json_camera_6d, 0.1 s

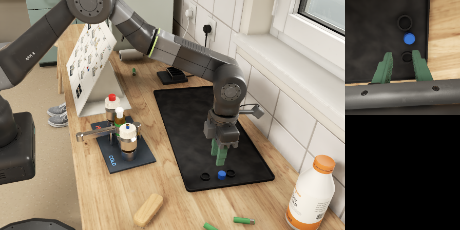R 124 113 908, -5 82 57, 22 56 -80, 32. Base. Camera 670, 4 -83 -56
{"arm": {"position": [0.124, 0.113, 0.908], "rotation": [0.975, -0.086, 0.204, 0.217, 0.560, -0.799], "gripper": 0.032}, "base": [0.000, 0.000, 0.000]}

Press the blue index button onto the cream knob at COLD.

{"arm": {"position": [0.140, 0.123, 0.902], "rotation": [0.977, -0.088, 0.194, 0.209, 0.558, -0.803], "gripper": 0.032}, "base": [0.000, 0.000, 0.000]}
